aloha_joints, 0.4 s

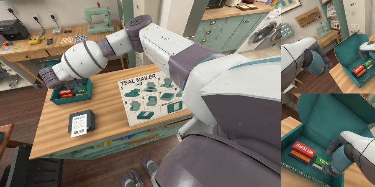R joints 91 17 -104 93 45 -85 109, 711 64 70, 0 0 -100, 91 -41 0, 38, tips 22 28 153, 30 87 154, 6 87 154. L joints 66 50 -39 85 87 -67 -14, 785 296 282, 3 -25 -97, -78 61 -18, 0, tips 15 -53 152, 26 -61 154, 9 -56 78. Torso joints 559. Base. Head -36 56. Camera 100 -41 647, 45 -33 -83, -58 -81 0
[1.146, 0.867, -0.689, 1.489, 1.525, -1.169, -0.250, 0.00, 0.015, -0.053, 0.152, 0.026, -0.061, 0.154, 0.009, -0.056, 0.078, 1.595, 0.289, -1.820, 1.618, 0.790, -1.476, 1.906, 0.32, 0.022, 0.028, 0.153, 0.030, 0.087, 0.154, 0.006, 0.087, 0.154, 0.559, 0.000, 0.000, 0.000, -0.621, 0.978]

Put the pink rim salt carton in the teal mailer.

[1.147, 0.868, -0.690, 1.491, 1.524, -1.170, -0.247, 0.00, 0.026, -0.086, 0.137, 0.032, -0.031, 0.138, 0.009, -0.056, 0.078, 1.687, 0.371, -1.769, 1.813, 0.870, -1.593, 1.928, 0.33, 0.022, 0.028, 0.153, 0.030, 0.087, 0.154, 0.006, 0.087, 0.154, 0.558, 0.000, 0.000, 0.000, -0.621, 0.977]
